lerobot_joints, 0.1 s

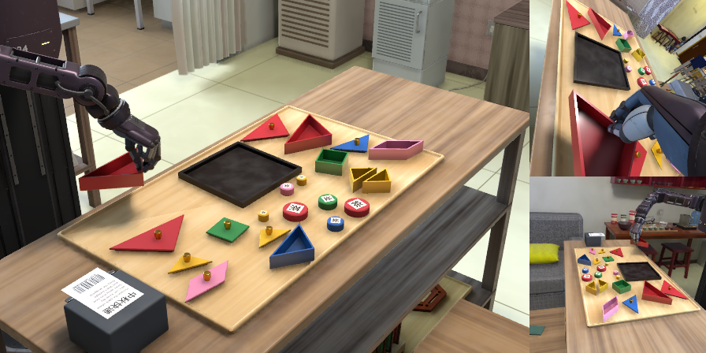R joints 98 23 -114 86 99 -38 2, 544 16 108, -5 -7 -100, 52 85 -9, 0, tips 13 34 104, 20 43 105, 5 43 105, -8 34 48, -18 35 44. Torso joints 616. Base. Camera 1699 -620 838, -67 55 -51, 64 77 -1
{"j1.pos": 98.4, "j2.pos": 23.0, "j3.pos": -113.8, "j4.pos": 86.2, "j5.pos": 98.8, "j6.pos": -38.4, "j7.pos": 1.6, "grip.pos": 0, "thumb_x.pos": 12.5, "thumb_y.pos": 33.8, "thumb_z.pos": 103.9, "index_x.pos": 19.7, "index_y.pos": 42.8, "index_z.pos": 105.4, "middle_x.pos": 5.1, "middle_y.pos": 43.1, "middle_z.pos": 105.0, "ring_x.pos": -8.1, "ring_y.pos": 34.2, "ring_z.pos": 48.3, "little_x.pos": -18.1, "little_y.pos": 34.5, "little_z.pos": 43.7, "t1.pos": 616.1, "forward.pos": 0.0, "left.pos": 0.0, "turn_left.pos": 0.0}

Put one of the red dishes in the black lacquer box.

{"j1.pos": 98.4, "j2.pos": 22.7, "j3.pos": -113.8, "j4.pos": 85.9, "j5.pos": 98.9, "j6.pos": -38.5, "j7.pos": 1.6, "grip.pos": 0, "thumb_x.pos": 18.7, "thumb_y.pos": 70.4, "thumb_z.pos": 79.2, "index_x.pos": 14.1, "index_y.pos": 22.2, "index_z.pos": 93.6, "middle_x.pos": 3.0, "middle_y.pos": 24.6, "middle_z.pos": 92.0, "ring_x.pos": -8.1, "ring_y.pos": 34.7, "ring_z.pos": 47.4, "little_x.pos": -17.7, "little_y.pos": 34.1, "little_z.pos": 44.0, "t1.pos": 616.1, "forward.pos": 1.3, "left.pos": 2.8, "turn_left.pos": 0.1}
